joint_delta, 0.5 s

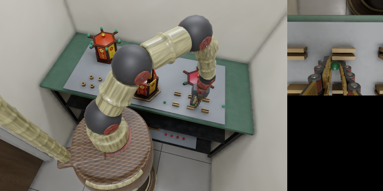R joints 68 33 43 79 0 25 135, 246 -526 38, 0 0 -100, 37 93 0, 16. Torso joints 344. Base. Camera -259 -82 1039, 52 -11 -84, -19 -98 2

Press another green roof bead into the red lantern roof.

R492463478512500546507484 B500500500
